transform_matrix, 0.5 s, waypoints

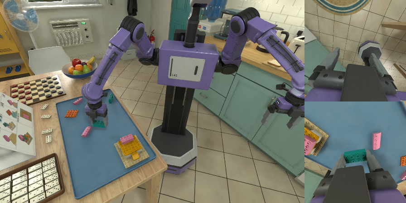R 470 -423 92, 0 -1 -100, 6 -100 1, 62. L 443 407 240, 0 0 -100, 0 -100 0, 94. Base. Camera 1012 -56 720, -78 -12 -62, -18 98 3
right matrix: 0.998 0.062 -0.003 0.470 0.061 -0.998 -0.006 -0.423 -0.003 0.006 -1.000 0.092; gripper: 0.062
left matrix: 1.000 0.000 0.001 0.443 0.000 -1.000 0.001 0.407 0.001 -0.001 -1.000 0.240; gripper: 0.094
base: 0.000 0.000 0.000

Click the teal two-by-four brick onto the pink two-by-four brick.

right matrix: 0.782 0.623 -0.002 0.509 0.623 -0.782 -0.003 -0.272 -0.004 0.001 -1.000 0.092; gripper: 0.051
left matrix: 1.000 -0.001 0.001 0.442 -0.001 -1.000 0.000 0.407 0.001 0.000 -1.000 0.240
